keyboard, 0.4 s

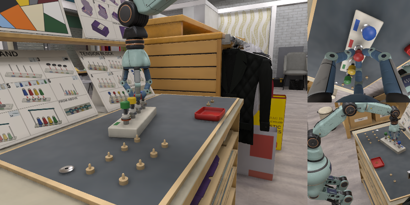R -59 120 683, 0 100 0, 92 0 -39, 22, tips 0 -19 146, 17 9 146, -17 9 146. Base. Camera 221, -1 21 98, 100 4 0

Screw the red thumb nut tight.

> z8 thumb 0 -5 1 index 5 3 1 middle -4 3 1
